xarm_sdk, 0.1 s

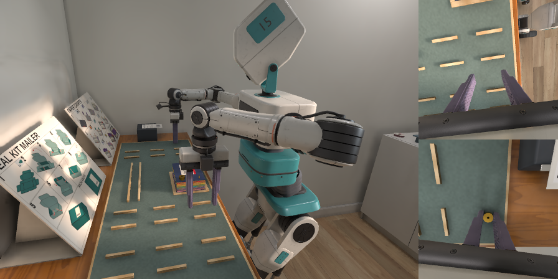R 398 -402 24, 0 0 -100, -12 -99 0, 22. L 380 295 91, 1 0 -100, -100 -2 -1, 60. Base. Camera 503 885 505, -21 -91 -35, -98 21 3
right.set_servo_cartesian([397.8, -401.7, 24.4, -180.0, 0.1, -6.9])
right.set_gripper_position(145)
left.set_servo_cartesian([380.0, 294.6, 91.0, -179.7, -0.3, -89.0])
left.set_gripper_position(400)
base.move(0.0, 0.0, 0.0)

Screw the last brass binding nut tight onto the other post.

right.set_servo_cartesian([397.9, -401.2, 26.9, -179.9, 0.1, -6.9])
right.set_gripper_position(80)
